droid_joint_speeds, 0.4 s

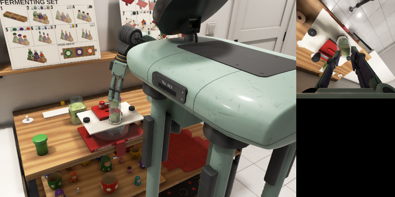R joints 49 101 -36 136 -46 101 -123, 424 123 219, 5 25 -97, -71 69 14, 31. Torso joints 617. Base. Camera -376 470 632, 76 -48 -44, -52 -85 3

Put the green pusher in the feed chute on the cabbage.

[-0.01, 0.02, 0.03, -0.04, 0.02, 0.02, 0.00, 0.67, 0.000, 0.000, 0.000, 0.000]
